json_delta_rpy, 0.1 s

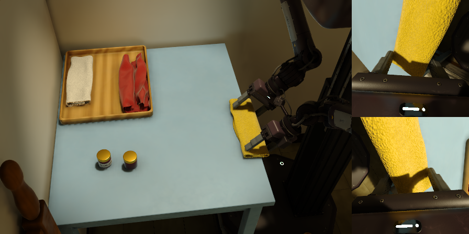R 199 -83 8, 66 0 -75, 74 -18 65, 74. L 200 88 9, 65 0 -76, -75 -17 -64, 73. Base. Camera 550 814 1039, -8 -65 -75, -99 12 0

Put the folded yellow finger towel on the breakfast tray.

{"right": {"position": {"x": -3.4, "y": 0.8, "z": 4.6}, "grip": 0.65}, "left": {"position": {"x": -3.0, "y": -0.6, "z": 4.2}, "grip": 0.65}}
